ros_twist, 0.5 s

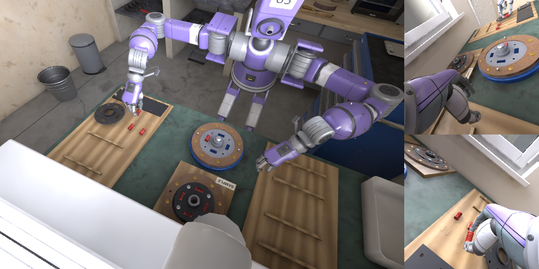R 496 -401 63, 0 0 -100, 100 8 0, 13, tips 15 27 124, 15 65 126, 6 44 67, -10 40 59. L 522 188 73, 0 0 -100, -69 72 0, 43, tips 14 -18 124, 23 -75 126, 6 -76 126, -10 -40 66. Base. Camera 960 51 730, -57 -17 -80, -39 92 7

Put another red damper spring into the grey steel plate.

right_twist: {linear: {x: -0.026, y: 0.167, z: 0.071}, angular: {x: 0.00, y: 0.00, z: 0.68}}
right_gripper: {position: 0.000}
right_thumb: {thumb_x: 0.000, thumb_y: 0.000, thumb_z: 0.000}
right_index: {index_x: 0.000, index_y: 0.000, index_z: 0.000}
right_middle: {middle_x: 0.000, middle_y: 0.000, middle_z: -0.005}
right_ring: {ring_x: 0.000, ring_y: 0.001, ring_z: -0.002}
left_twist: {linear: {x: 0.000, y: 0.000, z: 0.000}, angular: {x: 0.00, y: 0.00, z: 0.00}}
left_gripper: {position: 0.043}
left_thumb: {thumb_x: 0.000, thumb_y: 0.000, thumb_z: 0.000}
left_index: {index_x: 0.000, index_y: 0.000, index_z: 0.000}
left_middle: {middle_x: 0.000, middle_y: 0.000, middle_z: 0.000}
left_ring: {ring_x: 0.000, ring_y: 0.000, ring_z: 0.000}
cmd_vel: {linear: {x: 0.000, y: 0.000}, angular: {z: 0.000}}
